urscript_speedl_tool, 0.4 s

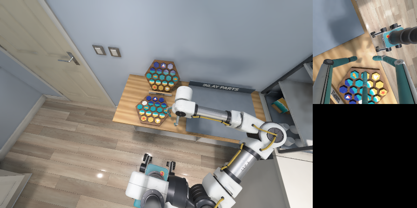R 127 777 301, -1 100 -2, -90 -2 -43, 58, tips 0 -35 200, 31 18 200, -31 18 200. Base. Camera 879, 0 88 47, 100 0 0

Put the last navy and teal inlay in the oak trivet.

speedl(in_tool([0.132, -0.243, -0.001, 0.01, -0.02, 0.94]), a=5)
rq_move(170)
set_thumb([0.000, 0.000, 0.000])
set_index([0.000, 0.000, 0.000])
set_middle([0.000, 0.000, 0.000])
set_base([0.000, 0.000, 0.000])
